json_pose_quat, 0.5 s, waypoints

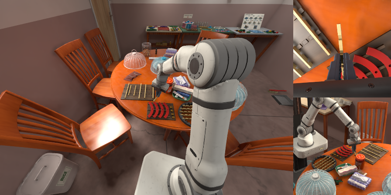R 526 225 69, 2 7 -100, -31 -95 -8, 5. Camera 1 171 597, 66 18 -73, 26 -96 0
{"arm": {"position": [0.526, 0.225, 0.069], "rotation": [0.038, -0.987, 0.157, -0.005], "gripper": 0.005}}

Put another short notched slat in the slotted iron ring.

{"arm": {"position": [0.453, 0.068, 0.070], "rotation": [0.064, -0.901, 0.429, -0.029], "gripper": 0.000}}
